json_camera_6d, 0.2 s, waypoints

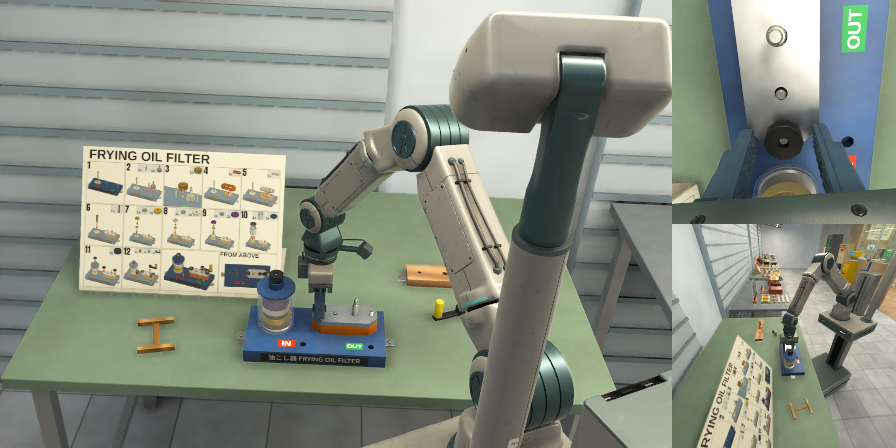R -34 166 1554, -4 84 54, 2 54 -84, 43. Base. Camera 1060, 4 -84 -54
{"arm": {"position": [-0.034, 0.166, 1.554], "rotation": [0.999, 0.022, 0.033, 0.016, 0.536, -0.844], "gripper": 0.043}, "base": [0.000, 0.000, 0.000]}

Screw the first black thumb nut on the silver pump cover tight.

{"arm": {"position": [-0.034, 0.166, 1.554], "rotation": [0.999, 0.024, 0.033, 0.015, 0.537, -0.844], "gripper": 0.020}, "base": [0.000, 0.000, 0.000]}
